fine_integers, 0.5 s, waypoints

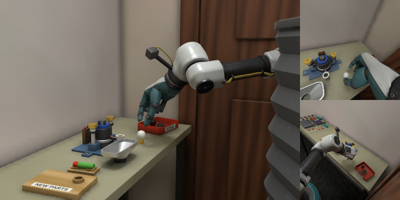R 359 -443 73, 38 15 -91, 35 -94 0, 22, tips 15 21 125, 15 72 125, 7 43 74, -10 40 66, -22 39 60. Base. Camera 349 397 284, -1 -98 -18, -100 1 0
35906,-44294,7262,-29509,-5305,-6330,2161,1475,2121,12474,1507,7243,12495,658,4322,7383,-989,4030,6607,-2151,3870,5978,0,0,0

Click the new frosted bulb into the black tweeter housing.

36562,-44378,7310,-28505,-12303,-1203,2137,1480,2124,12478,1505,7230,12491,657,4330,7401,-992,4038,6614,-2127,3865,5981,-1,-10,-4
